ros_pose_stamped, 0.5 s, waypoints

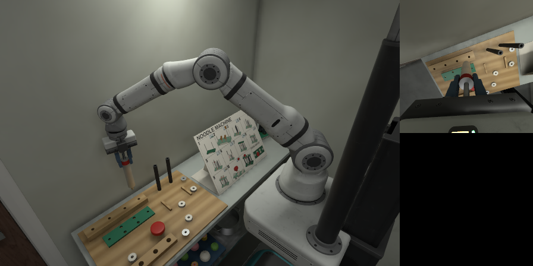R 591 378 260, 0 0 -100, -25 -97 0, 29. Base. Camera -122 649 810, 62 -59 -53, -71 -71 -4
pose: {position: {x: 0.5909, y: 0.3783, z: 0.2598}, orientation: {x: -0.992, y: 0.125, z: -0.002, w: 0.000}}
gripper: {position: 0.0294}
base: {forward: 0.0000, left: 0.0000, turn_left: 0.000}

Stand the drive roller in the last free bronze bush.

pose: {position: {x: 0.5697, y: 0.2063, z: 0.3704}, orientation: {x: -0.992, y: 0.125, z: -0.002, w: -0.001}}
gripper: {position: 0.0000}
